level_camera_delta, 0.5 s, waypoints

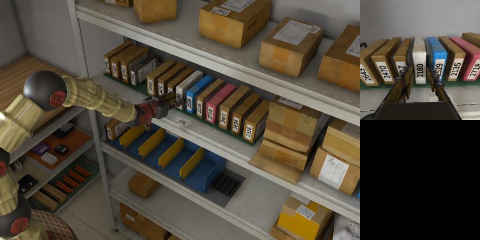R -8 1037 1287, 56 34 76, 81 0 -59, 36. Base. Camera 1483, 0 67 75, 100 0 0

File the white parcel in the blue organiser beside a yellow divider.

R508502510500500500500 B500500500
